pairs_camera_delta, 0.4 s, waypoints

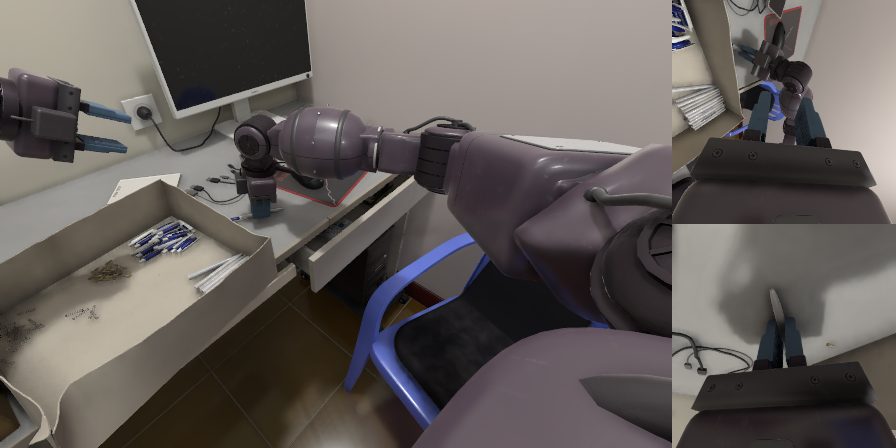R -171 -31 679, -13 77 62, 36 62 -70, 8. L -322 -136 436, 54 -4 84, 32 -91 -25, 33. Camera 443, 0 -75 -67

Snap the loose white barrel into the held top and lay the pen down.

R: position x=+0 y=-2 z=-1 grip=+20 | L: position x=+0 y=+0 z=+0
